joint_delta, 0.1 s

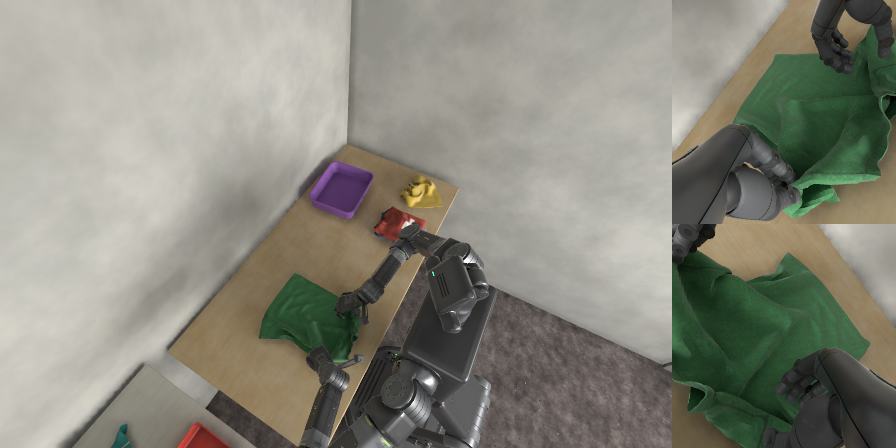R joints 42 33 -79 125 23 -85 63, 302 -44 50, -16 -6 -98, 91 37 -18, 36, tips 15 21 124, 21 72 125, 4 72 125, -13 73 122, -28 75 109. L joints 51 66 -94 138 16 -55 62, 292 169 72, 0 0 -100, -87 50 0, 0, tips 16 -38 126, 22 -52 126, 6 -51 127, -13 -47 122, -27 -49 109. Torso joints 345. Base. Camera 76 456 1383, 30 -52 -80, -87 -50 0

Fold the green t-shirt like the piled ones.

R491499492502477504507499t500500500m500500500r500500500l500500500 Lt503463481i497521490m499512493r500499500l500500500 B500500500
